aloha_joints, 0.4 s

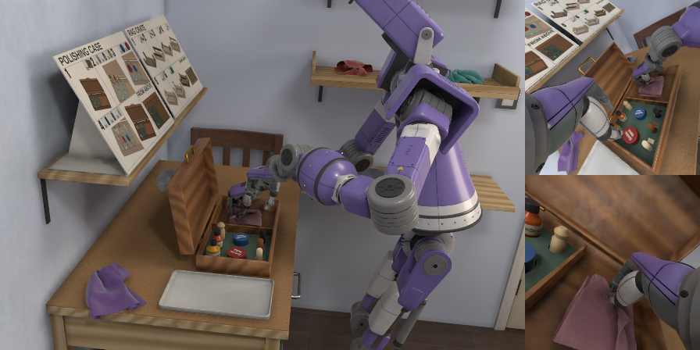R joints 31 13 -37 85 -6 -55 39, 519 -67 27, 15 1 -99, 99 5 15, 0, tips 15 39 123, 16 56 124, 7 44 67, -10 41 61. L joints 38 68 -42 127 55 -46 16, 406 176 213, 14 -11 -98, -77 61 -18, 24, tips 15 -19 124, 15 -74 125, 6 -43 74, -10 -40 66. Torso joints 523. Base. Camera 238 1416 826, 12 -91 -39, -99 -15 5
[0.670, 1.183, -0.727, 2.222, 0.959, -0.806, 0.280, 0.25, 0.015, -0.019, 0.124, 0.015, -0.074, 0.125, 0.006, -0.043, 0.074, -0.010, -0.040, 0.066, 0.534, 0.218, -0.642, 1.480, -0.100, -0.965, 0.687, 0.00, 0.015, 0.039, 0.123, 0.016, 0.056, 0.124, 0.007, 0.044, 0.067, -0.010, 0.041, 0.061, 0.523, 0.000, 0.000, 0.000]

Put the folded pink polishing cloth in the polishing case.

[0.670, 1.183, -0.727, 2.223, 0.960, -0.806, 0.280, 0.25, 0.015, -0.019, 0.124, 0.014, -0.074, 0.125, 0.006, -0.043, 0.074, -0.010, -0.041, 0.066, 0.558, 0.212, -0.639, 1.455, -0.069, -0.977, 0.670, 0.14, 0.015, 0.024, 0.125, 0.015, 0.067, 0.125, 0.006, 0.044, 0.074, -0.010, 0.041, 0.065, 0.523, 0.000, 0.000, 0.000]
